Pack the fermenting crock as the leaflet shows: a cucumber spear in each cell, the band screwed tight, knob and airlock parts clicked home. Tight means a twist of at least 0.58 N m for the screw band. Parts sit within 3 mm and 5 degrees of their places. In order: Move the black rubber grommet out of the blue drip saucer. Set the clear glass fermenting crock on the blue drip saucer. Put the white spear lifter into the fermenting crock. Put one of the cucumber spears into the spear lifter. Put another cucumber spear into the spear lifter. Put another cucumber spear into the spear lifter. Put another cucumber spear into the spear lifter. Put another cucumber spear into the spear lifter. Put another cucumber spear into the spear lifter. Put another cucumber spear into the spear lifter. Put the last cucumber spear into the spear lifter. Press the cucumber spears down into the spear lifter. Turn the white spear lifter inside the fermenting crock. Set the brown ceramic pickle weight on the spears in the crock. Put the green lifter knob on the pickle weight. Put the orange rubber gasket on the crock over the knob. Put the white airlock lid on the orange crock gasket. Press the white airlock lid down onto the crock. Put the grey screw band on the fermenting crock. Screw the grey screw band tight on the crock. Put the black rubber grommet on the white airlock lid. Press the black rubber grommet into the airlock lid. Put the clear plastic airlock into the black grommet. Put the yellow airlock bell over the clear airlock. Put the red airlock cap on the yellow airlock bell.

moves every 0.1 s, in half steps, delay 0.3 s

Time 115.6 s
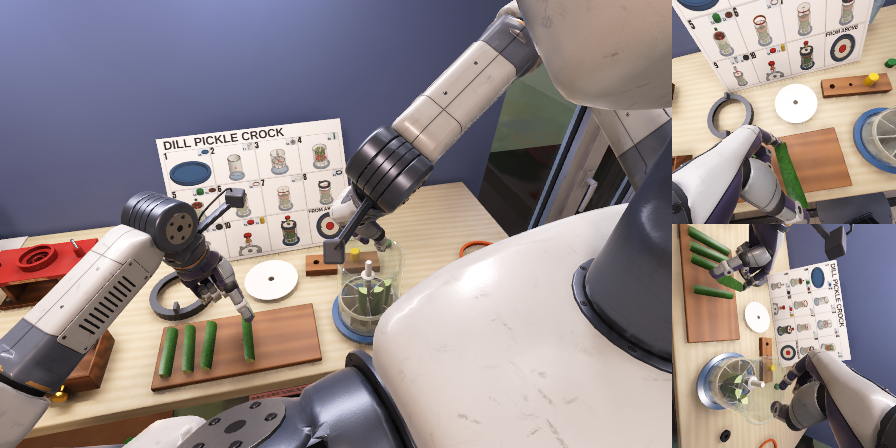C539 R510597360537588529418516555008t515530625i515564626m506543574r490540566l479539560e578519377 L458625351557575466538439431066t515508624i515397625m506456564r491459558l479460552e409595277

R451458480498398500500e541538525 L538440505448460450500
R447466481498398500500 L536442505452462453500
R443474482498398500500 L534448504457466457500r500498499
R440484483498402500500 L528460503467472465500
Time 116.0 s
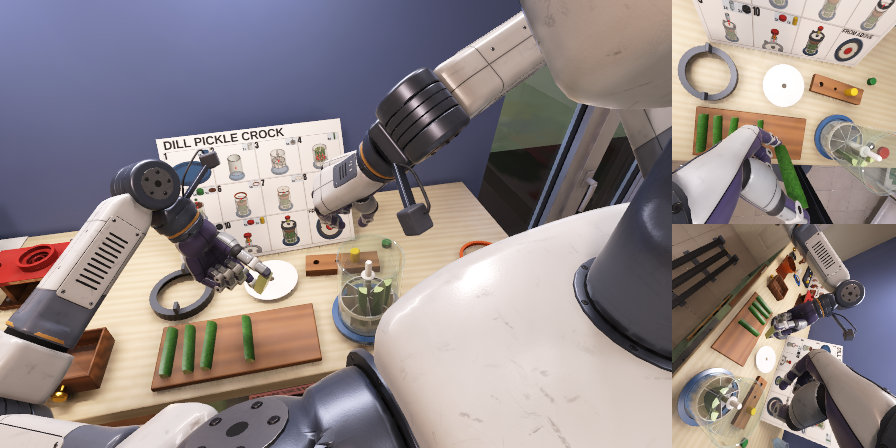C539 R502587357514588545401517497008t515530625i515564626m506543574r490540566l479539560e587521380 L466613353584542465528412463067t515508624i515397625m506455563r490459557l479459551e411596284

R442492486496412499500 L516474502479482476500
R452498486498432500500 L508488500489490487500
R467500490500454500500 L502496500495496495500
R483500494500474500500
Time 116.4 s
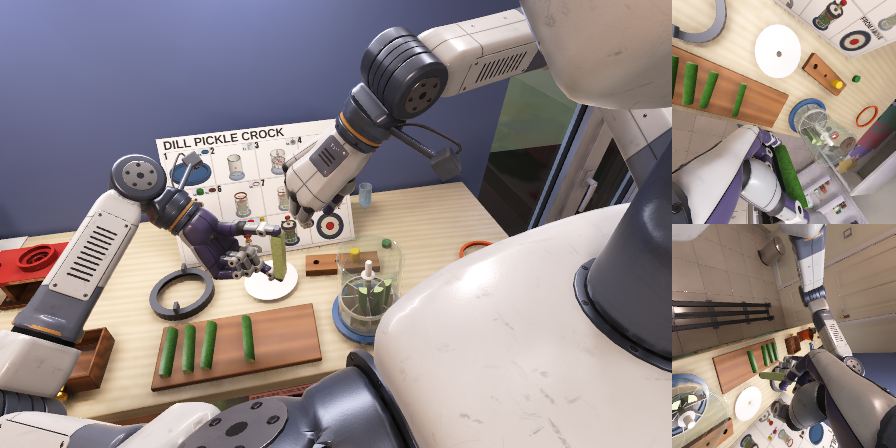C539 R490581353483588544426518435008t515530625i515564626m506543574r490540566l479539560e587532385 L473601354598507480506400495067t515508624i515397625m506455563r490457556l478458551e412598285

hold
hold
hold
hold
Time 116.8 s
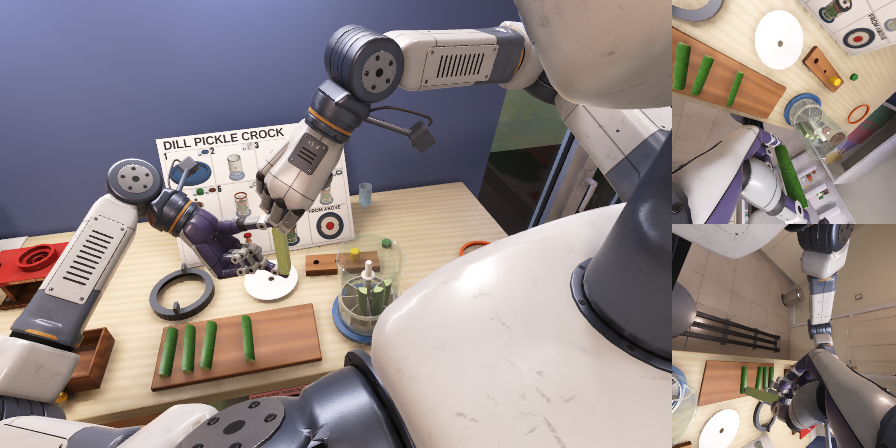C539 R482581351469589534453518413008t515530625i515564626m506543574r490540566l479539560e580541388 L474599355599500484500400500067t515508624i515397625m506455563r490457556l478458551e412599284

R497506503t500497500i500503500
R495510505
R492516506e498504501
R487520509e494504501
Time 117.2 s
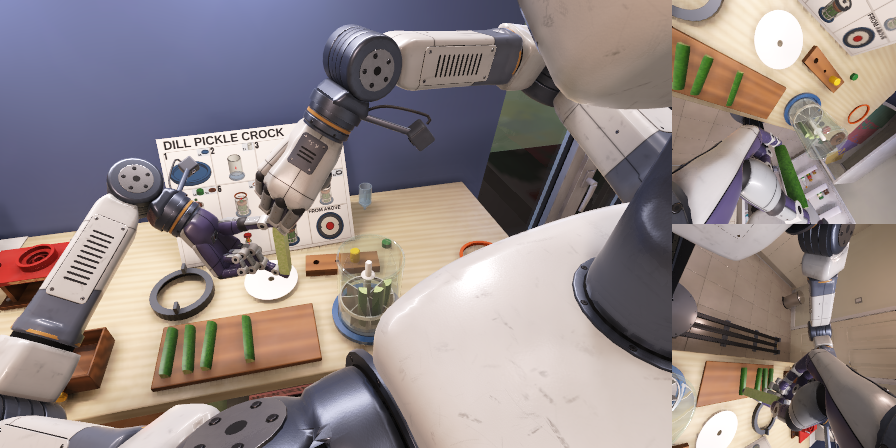C539 R482581351469589534454517413009t515530625i515564626m506543574r490540566l479539560e580541388 L474599355599500484500400500067t515508624i515397625m506455563r490457556l478458551e412599284

R487522509
R487520509
R490516508
R492510506
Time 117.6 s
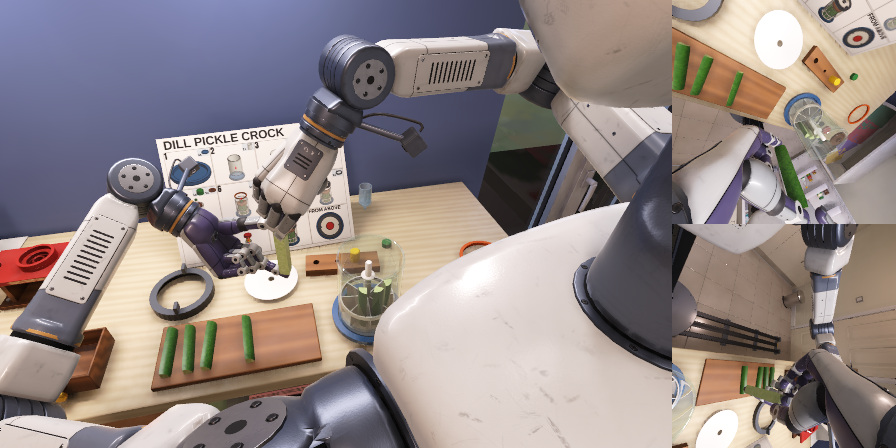C539 R480584352469589534454517413013t515527625i515566626m506543574r490540566l479539560e579542388 L474599355599500484500400500067t515508624i515397625m506455563r490457556l478458551e412599284

R495506503
Lt501488502i500512503
hold
hold
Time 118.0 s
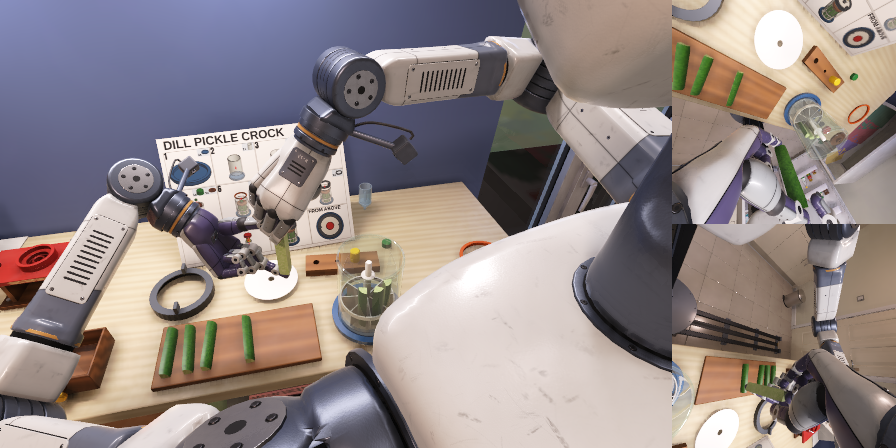C539 R478587354469589534454517413013t515527625i515566626m506543574r490540566l479539560e577544388 L474599355599500484500400500067t515508624i515397625m506455563r490457556l478458551e412599284

Rt500506500i500494500
hold
Rt500506500i500493500
Rt500503499i500496499
